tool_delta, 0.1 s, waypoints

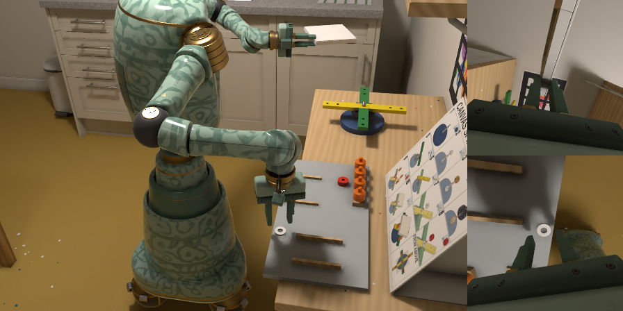R 73 815 890, 0 100 1, -99 0 -11, 38. L 249 695 1688, 100 3 -4, 3 -100 1, 15. Base. Camera 870, -3 57 82, 100 5 0

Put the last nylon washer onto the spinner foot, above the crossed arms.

R500500520 L500499500500501501492 B500500500
